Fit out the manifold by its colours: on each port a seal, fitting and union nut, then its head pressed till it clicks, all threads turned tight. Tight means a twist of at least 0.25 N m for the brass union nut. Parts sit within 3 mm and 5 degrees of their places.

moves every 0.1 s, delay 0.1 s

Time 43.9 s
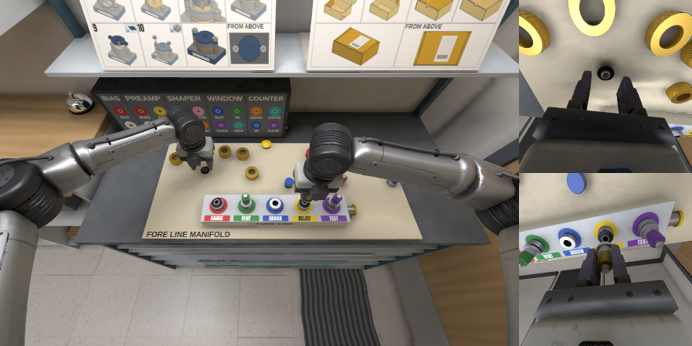C558 R533620309500600500600500499021e610577283 L455640345500600500600500499043e398578288 E500559

hold
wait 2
R500506500 L500507499
R500512500 L501514499
R500516500 L501516499
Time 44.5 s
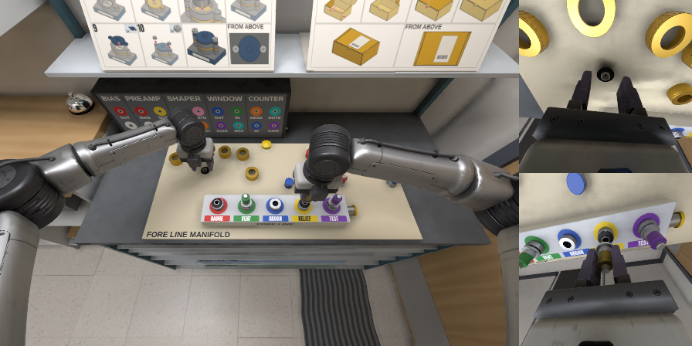C558 R533622309500600500600500499021e610578283 L455642344500600500600500499043e398578288 E500559

R500515500 L500513500500500500460
R500512501 L500509500500500500460
R500509500 L500504500500500500460
R500507500 L500501500
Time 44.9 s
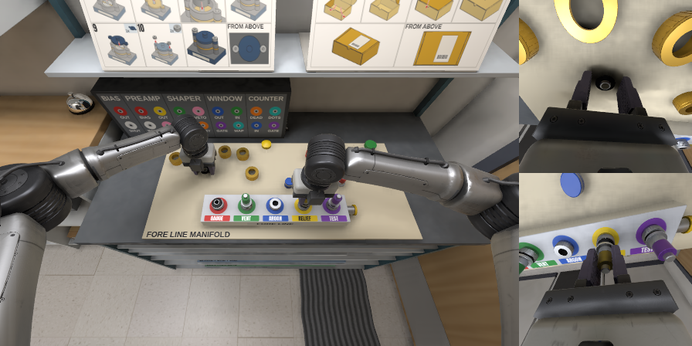C558 R533628309500600500600500499021e610581282 L455647344500600500600500499041e399581288 E500559

R500505500 L500500500500500500463
R500503500 L500500500
hold
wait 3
R500501500500500500514 L500493500e499493500
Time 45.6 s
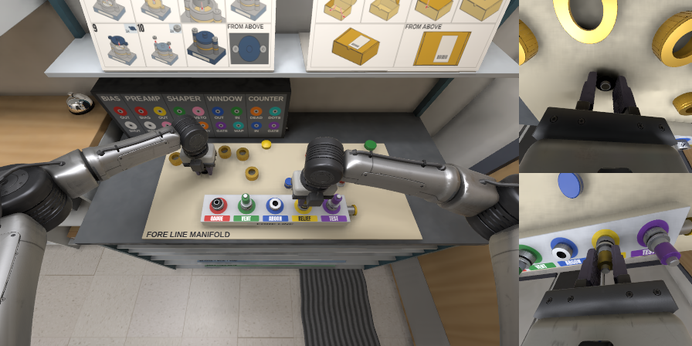C558 R532629309500600500600500499021e610582282 L455647344500600500600500499028e399581288 E500559

L502485499e498488500
L511475494
L522471486
R500500500 L532470480
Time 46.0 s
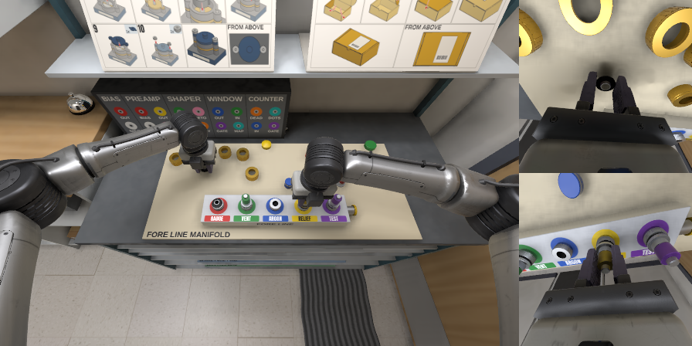C558 R532629309500600500600500499023e610582282 L457641343500600500600500499028e399578289 E500559

R500497500 L539474476
R500491500 L542478474
R501483501e502488501 L544481474e520489508
R506471504e504481500 L544481474e523489509
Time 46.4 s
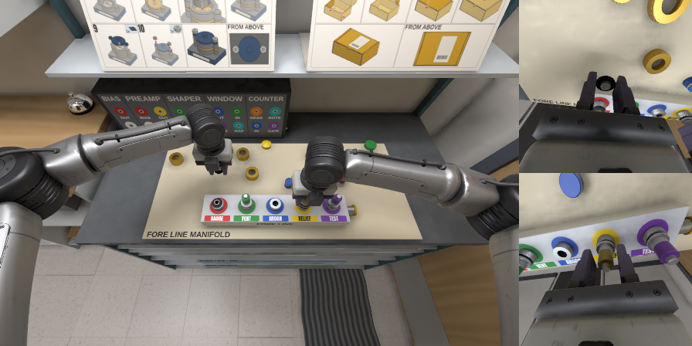C558 R532628309500600500600500499035e610582282 L473629333500600500600500499028e403573291 E500559

R513464508 L544482474e525489510
R526474517 L544483473
R537491525 L544485473
R541509528 L545490472
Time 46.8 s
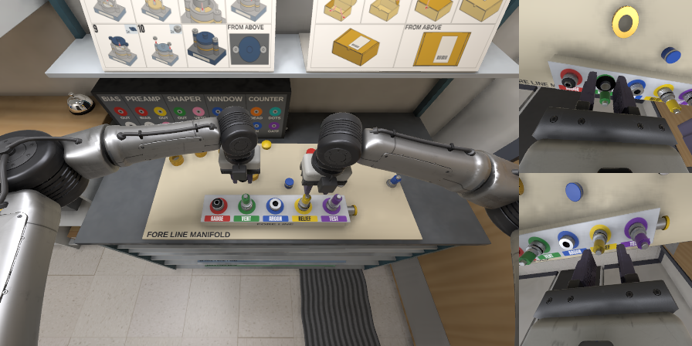C558 R538616313500600500600500499035e613574281 L492621321500600500600500499028e415568295 E500559

R541521527 L543496473
R540527526 L533507480
R537528525 L522516487
R530527522 L510516493
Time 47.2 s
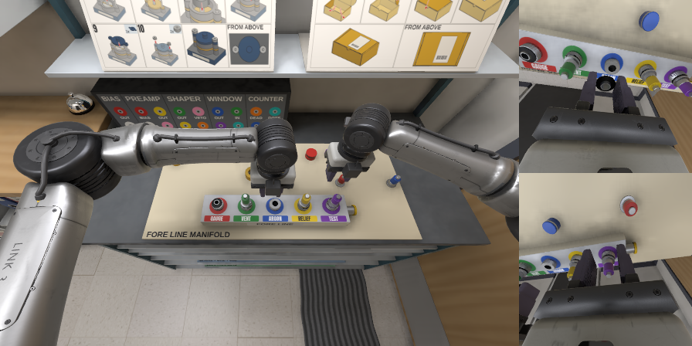C558 R556622325500600500600500499035e621577275 L509620311500600500600500499028e429568299 E500559

R523523516e504504496 L503510498e503503499
R513516509e502502498 L500504500e500499499
R506508505
R502504502
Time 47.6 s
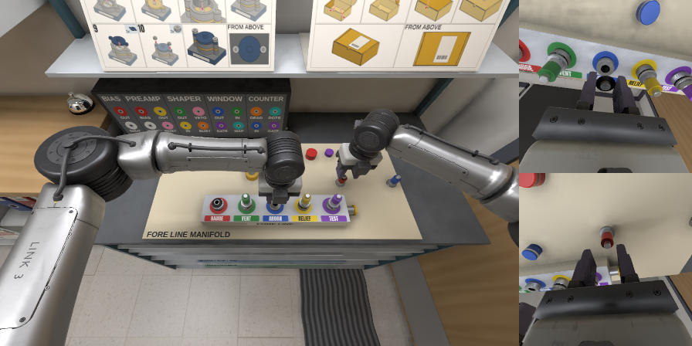C558 R566632331500600499600500499035e623580272 L512625309500600500600500499028e432570299 E500559

hold
hold
hold
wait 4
R500505500 L500506500
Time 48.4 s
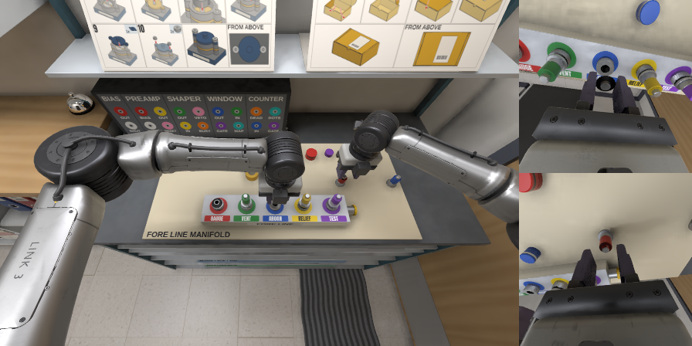C558 R567633332500600500600500499035e623581272 L512625309500600500600500499028e431570299 E500559

R500511500 L500513500
R500518499 L499517500
R500521499 L499517500
R500518500 L500513500
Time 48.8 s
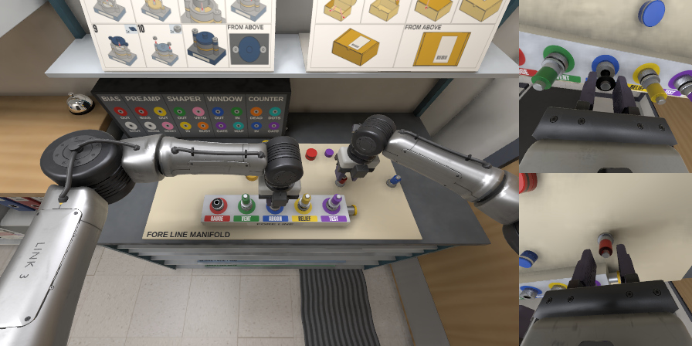C558 R567638332500600500600500499035e622583272 L512629309500600500600500499028e432573299 E500559

R500512501500500500465 L500509500
R500506501 L500507500
R500503500 L500506500
hold
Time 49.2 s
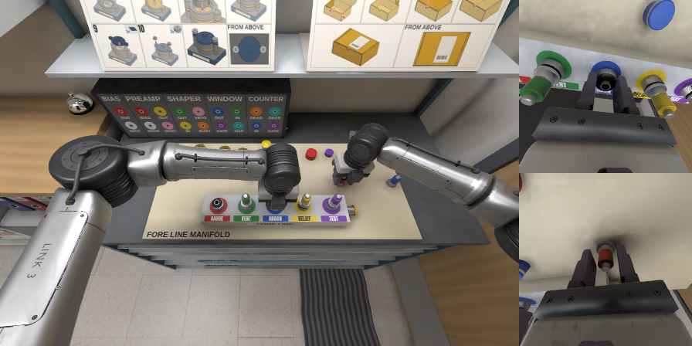C558 R567643332500600500600500499035e621585272 L512634309500600500600500499028e432576299 E500559

hold
hold
hold
hold
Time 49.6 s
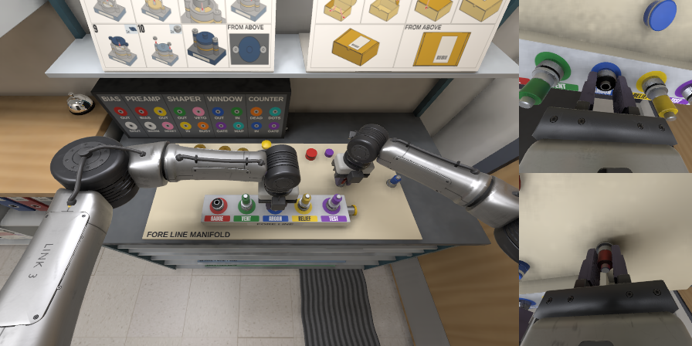C558 R567644332500600500600500499021e622585272 L512635309500600500600500499028e432576299 E500559

hold
L500501500500500500514
hold
L500500500
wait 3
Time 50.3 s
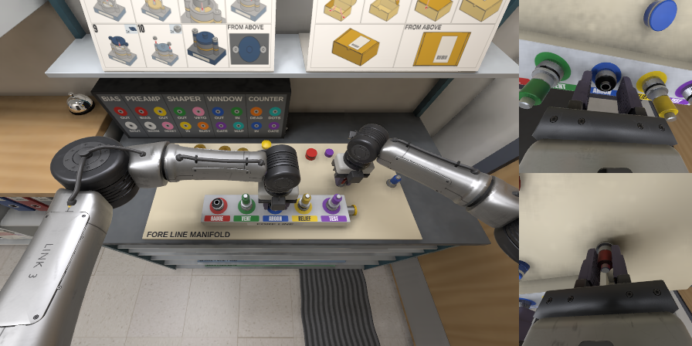C558 R567644332500600500600500499021e622585272 L512635309500600500600500499042e432576299 E500559

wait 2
R500497500
R500491500 L500499500
R493482499 L500494500
R482474496 L500487500
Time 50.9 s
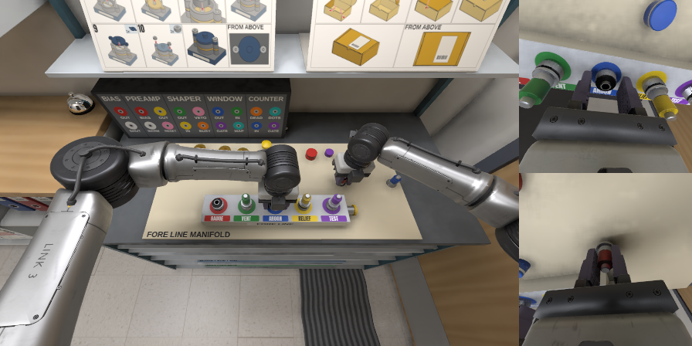C558 R567642332500600500600500499021e622585272 L512634309500600500600500499042e432576299 E500559

R469471493 L494478504
R458476490e483490516 L484468509e485479499
R452480489e478491519 L471468516500500500514e474478497
R450484489e474494520 L460478522
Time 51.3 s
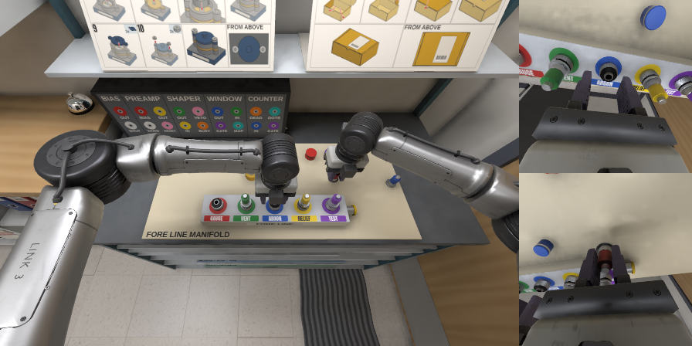C558 R555631329500600500600500499021e617581277 L509625311500600500600500499042e428570299 E500559

R450486488 L453491525
R450487487 L451499527
R451487488 L450504527
R451487489 L450505527
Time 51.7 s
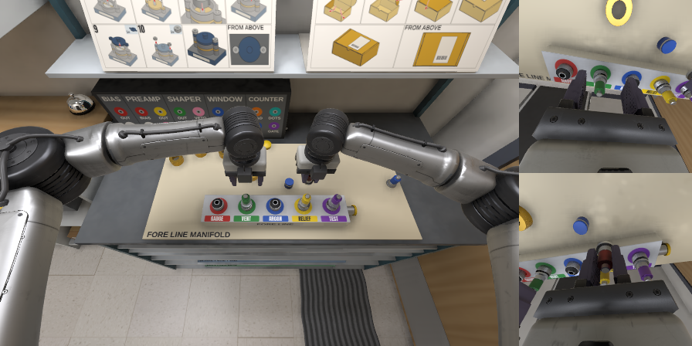C558 R533625324500600500600500499021e605579285 L490620321500600500600500499056e413567295 E500559

R450487488 L450506528
R450487488e461492516 L451507528e474500489
R451487488e460491514 L451507527
R451487488e458493512 L451506527
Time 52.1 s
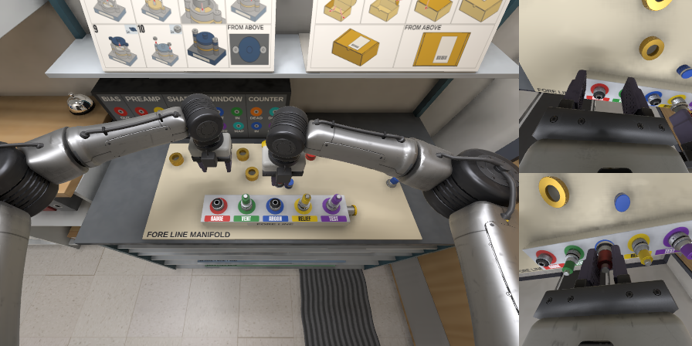C558 R512619319500600500600500499021e589577293 L469622333500600500600500499056e400569290 E500559

R450488488e456493510 L450507527
R450490488 L451509527
R450493488 L452513527
R451500488 L454518526
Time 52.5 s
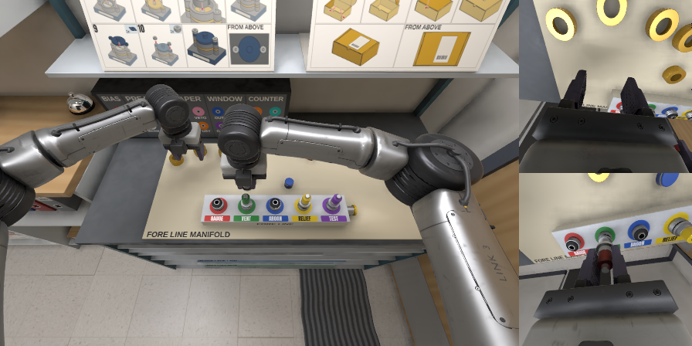C558 R490614314500600500600500499021e570574298 L447625345500600500600500499056e392570285 E500559

R459508489 L461522521
R472516492 L473526514
R485517496 L486524508
R495512499 L497517504
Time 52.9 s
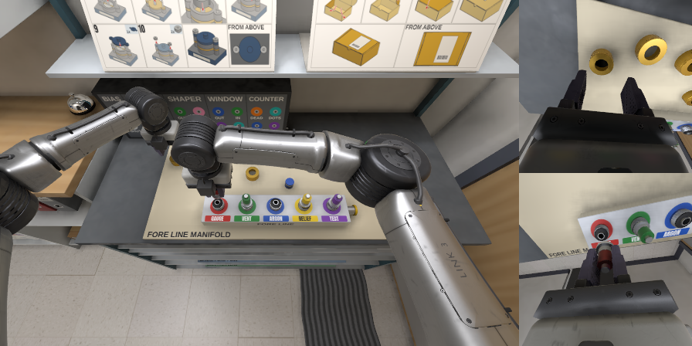C558 R472617309500600500600500499021e553576298 L430634354500600499600500499056e391575284 E500559

R499506500 L500508502
hold
L500500500
hold
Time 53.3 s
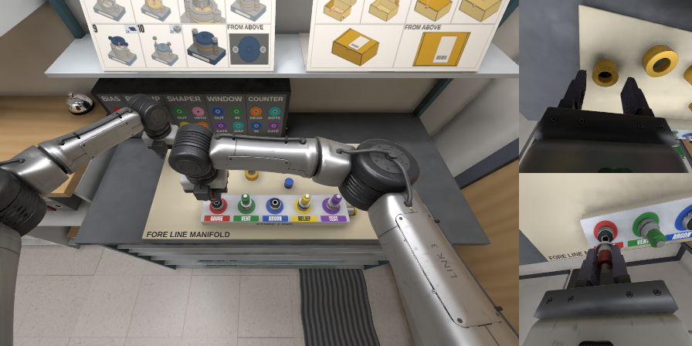C558 R471620309500600500600500499021e552578298 L429639355500600500600500499056e391578284 E500559

hold
hold
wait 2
R501506500 L500507500
R501512500 L501514500e502505500
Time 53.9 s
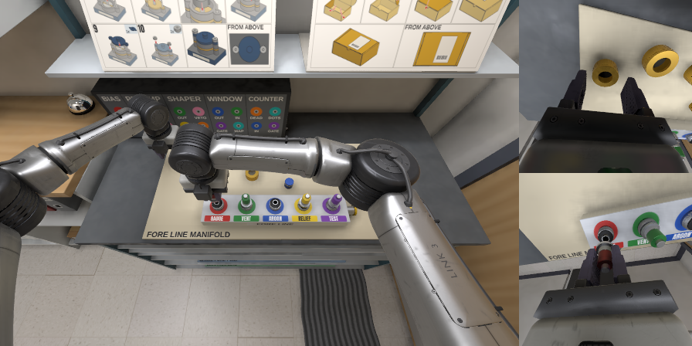C558 R471620309500600500600500499021e552578298 L429639355500600500600500499056e391578284 E500559

R501515500 L501517499e502505500
R500515500 L500514499500500500460e502504501
R500512500 L499509500500500500460
R500508500 L500504501500500500460
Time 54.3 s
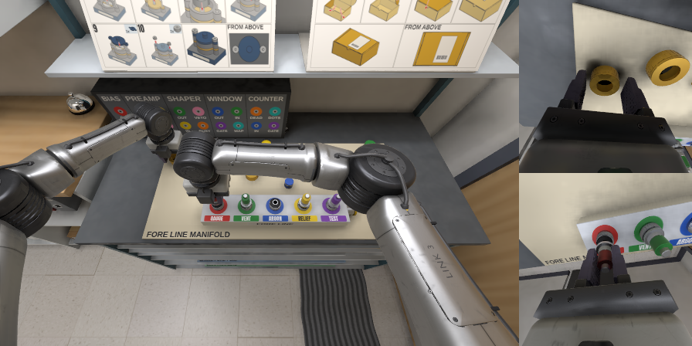C558 R471626309500600500600500499021e552581297 L429645355500600500600500499056e392580285 E500559

R500506500
R500506500 L500500500500500500460
L500500500500500500490
L500500500500500500490
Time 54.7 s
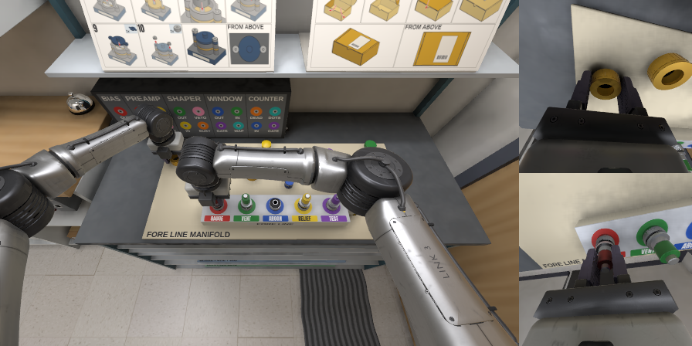C558 R471629309500600500600500499021e552583297 L429646355500600500600500499043e393580285 E500559

L500500500500500500490
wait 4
R500501500500500500514
R500499500
R500493500
R501485501e500487502
R503476509501498500500
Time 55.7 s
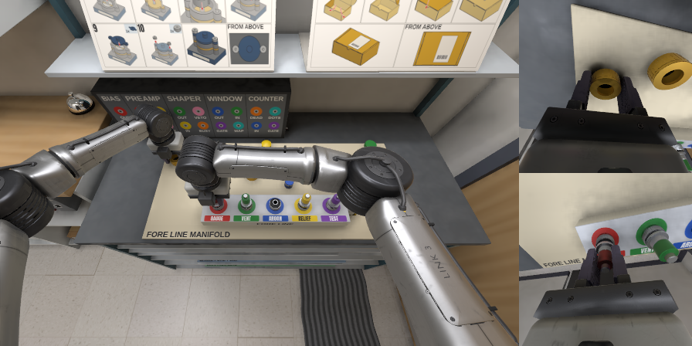C558 R471627309500600500600500499024e552582297 L429646355500600500600500499043e393580285 E500559

R506472519502496501528
R510482532503495501500
R514497542503494501500
R515510546504493500500
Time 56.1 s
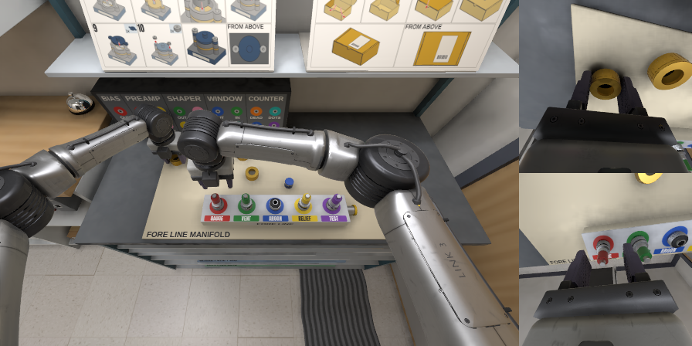C558 R475618319499600503600501505057e554575298 L429646355500600500600500499043e393580285 E500559

R515517546504493500500
R514521545504493501500
R514523544505492501500e497506500
R513524543505493500500
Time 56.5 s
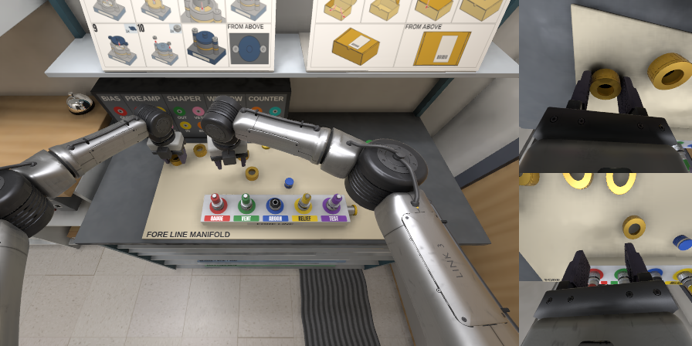C558 R481626339497600508599501516057e555578298 L429646355500600500600500499043e393580285 E500559

R512523541504494500500
R510522533503495500500
R508518523502497500500
R504512513
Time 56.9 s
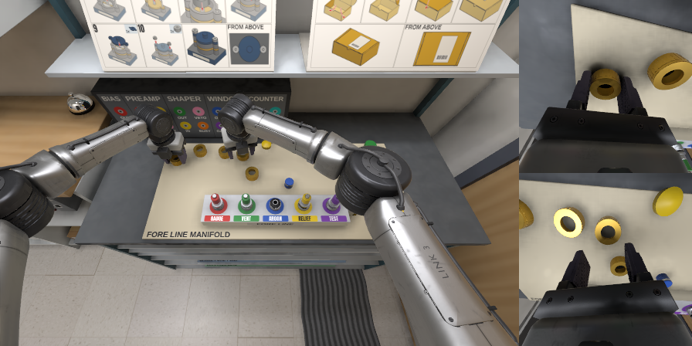C558 R486635355497599513597500524057e551582297 L429646355500600500600500499043e393580285 E500559

R501508506
R500504502
hold
hold
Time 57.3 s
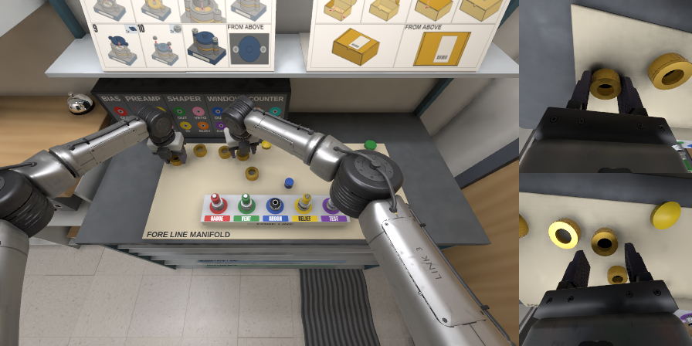C558 R487638358497599513597500525057e549584297 L429646355500600500600500499043e393580285 E500559

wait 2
R499509501
R499517502
R499519501
R500516501501500500460
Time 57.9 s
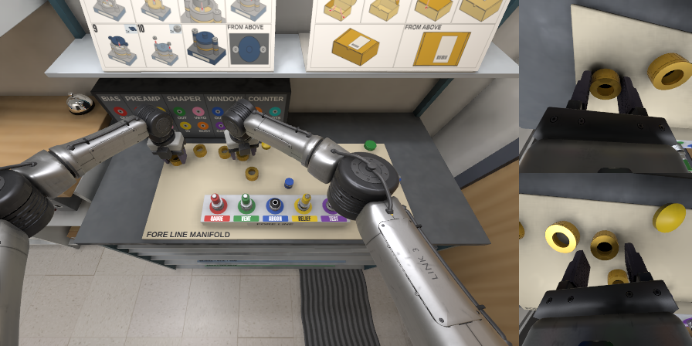C558 R487642358497599513597500525057e547586296 L429646355500600500600500499043e393580285 E500559

R500511501501500500460
R500505500500500500460
R500502500
hold
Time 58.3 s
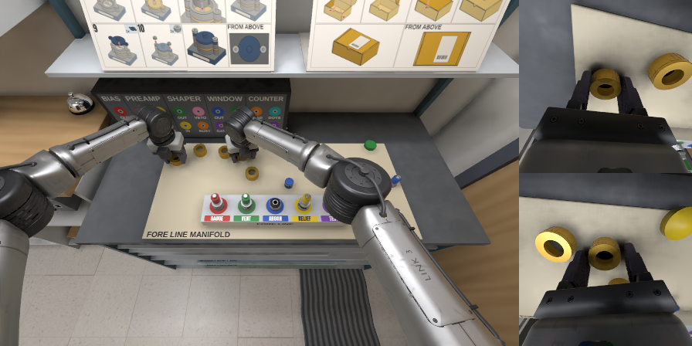C558 R487647358497599514597500525057e546588296 L429646355500600500600500499043e393580285 E500559

R500500500500500500460
R500500500500500500490
R500500500500500500490
R500500500500500500490
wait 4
R500493500500498500500
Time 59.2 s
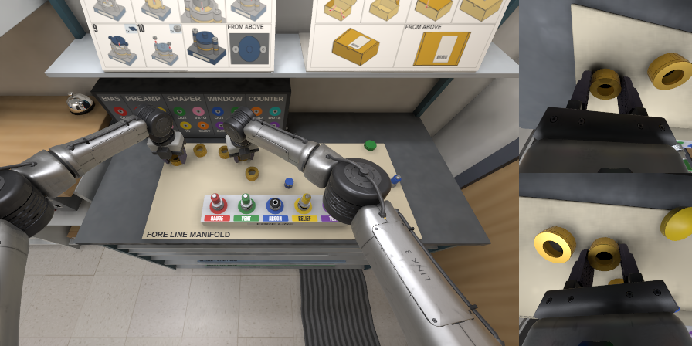C558 R487647358497599514597500525042e546589295 L429646355500600500600500499043e393580285 E500559

R501485498500494499500
R507476492500479496500e519484504
R515472485499461494500e530481506
R520475481498451492500e532481505
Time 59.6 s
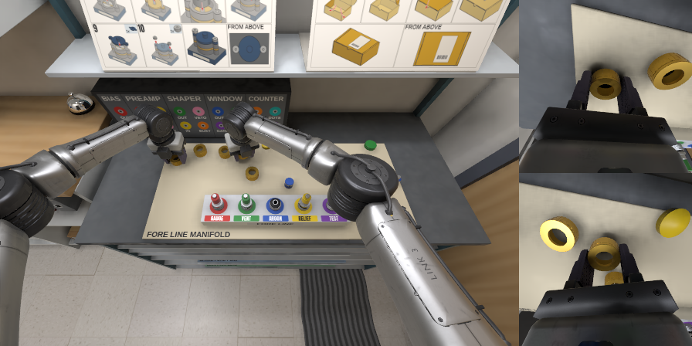C558 R488641357497599513592497539042e550585297 L429646355500600500600500499043e393580285 E500559

R521480478498447492500e533483503 L501499500
R521483477497445492500 L500493500
R521486478497445493500 L502484498500497500500
R520487479496444493500 L510473490500489500500
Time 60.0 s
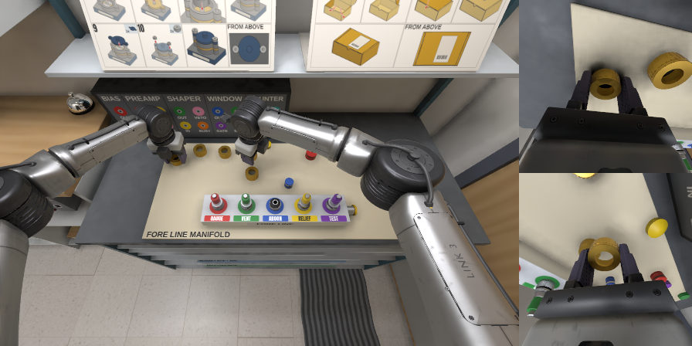C558 R496632348500600509539491592042e564578298 L429645355500600500600500499043e392580285 E500559

R519489479496444494500e524489498 L519468480500480500500
R519490479495445495500e522487498 L527469470500473500500
R519490479495445495500 L532473464500467500500
R519491479495445495500 L536477462499463500500e494487496
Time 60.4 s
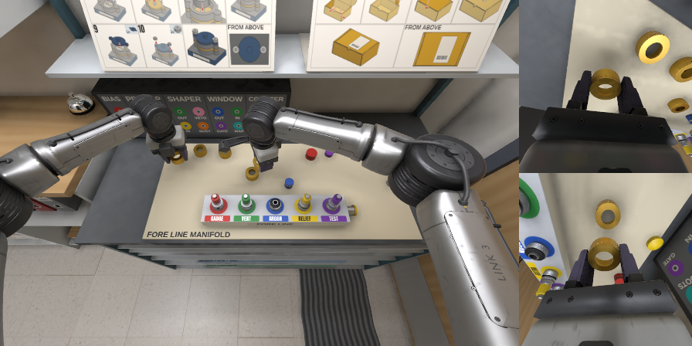C558 R505627338503600505458497591042e575573297 L437633347500600501597500526043e388574282 E500559

R519490480494445496500 L536478461499461499500e498487499
R519490480494445497500 L537480461500461499500e500489501
R520490479493445498500 L537481461500461500500e503492503
R520489478493446498500e512495498 L537482460499463500500e508491506
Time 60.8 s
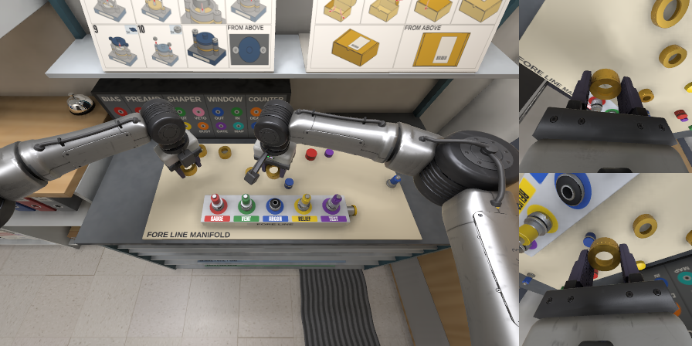C558 R513623329507600501405506530042e584570295 L452624330500600501568499573043e386569281 E500559

R521490478493446499500e521495493 L536483461499467499500e511490507
R523490476492445500500e524494491 L532487466500474500500
R524490474491447500500 L526492473499481500500
R523491476492455500500 L517497483499490500500
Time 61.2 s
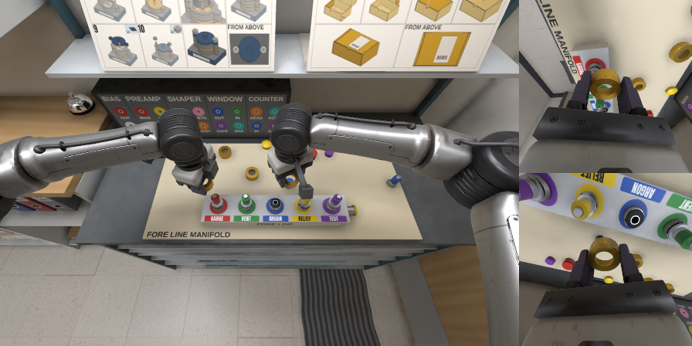C558 R522619319510599497414507450042e594567292 L466616314500600501526499597043e391565284 E500559

R519494480494465500500 L509500491500496500500
R512498486497478500500
R506501492498490500500
R503502497
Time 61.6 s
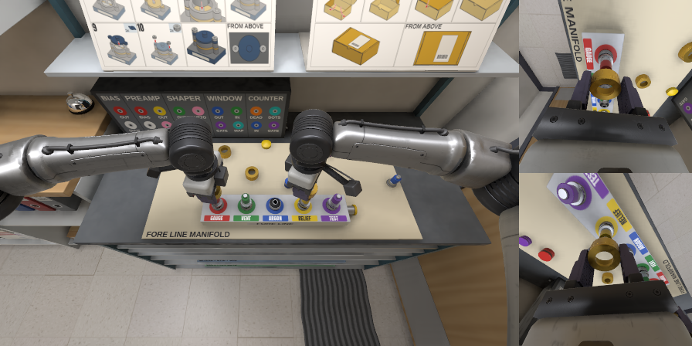C558 R530616310512599494451501413042e602566288 L471616309500600500517500599043e393565286 E500559

hold
hold
L500500500
hold
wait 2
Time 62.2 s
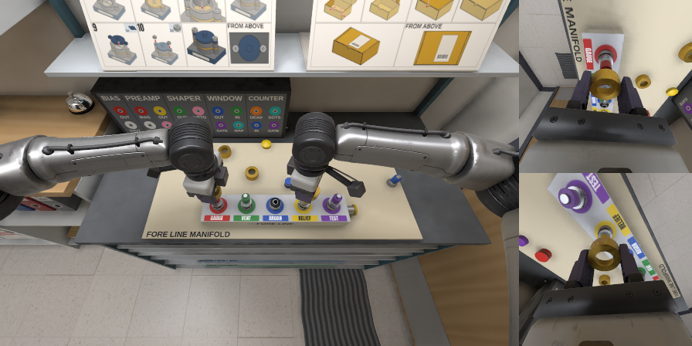C558 R531616309512599493453500412042e603566287 L471616309500600500517500599043e393565286 E500559

R500507501 L500507500
R500515501 L500515500
R499521500 L500521500
R499523500e498509501 L499524500e500507501
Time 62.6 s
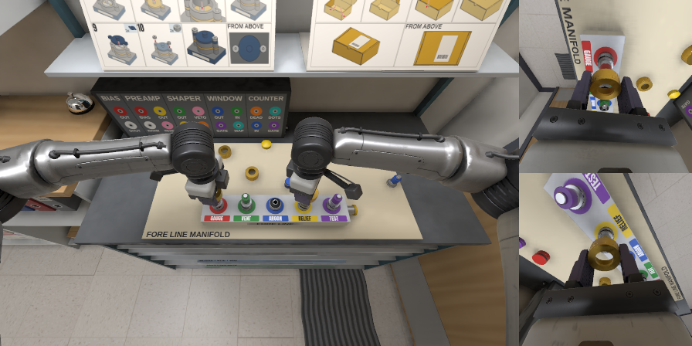C558 R531621310512599493453500412042e603568287 L471620309500600500517500599043e393567286 E500559

R500523500e500504500 L499523500e500511500
R500519500e499509500 L500519501e500513500
R500516501 L500516500e501511500
R500514500 L500513500e500506500
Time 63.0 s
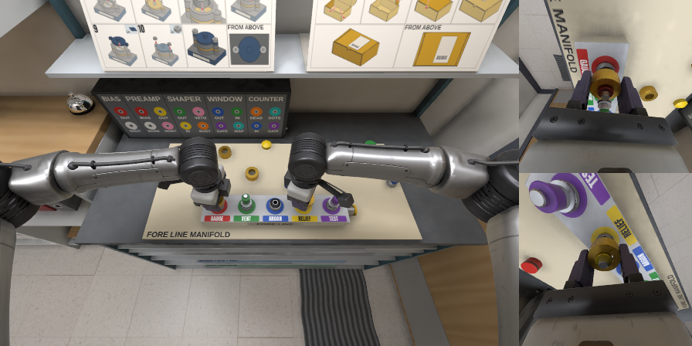C558 R531631309512599493453500412042e602572288 L471630309500600500517500599043e393572286 E500559

R500510500 L500510500
R500508500500500500510 L500508500
R500504501500500500509 L500504500
R500500500
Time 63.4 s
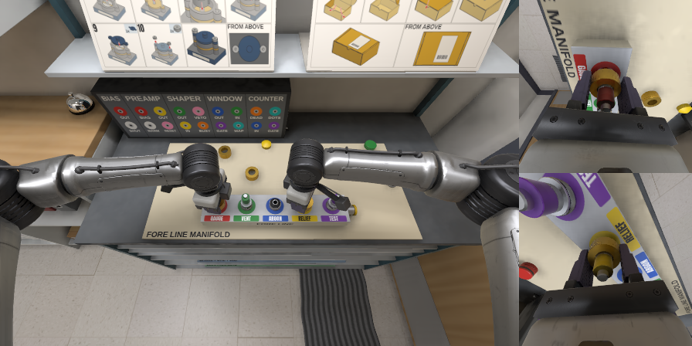C558 R531634309512599493453500412042e602575288 L471634309500600500517500599043e394574286 E500559

R500500500
hold
R501499500501500502500
R502499499502500504500
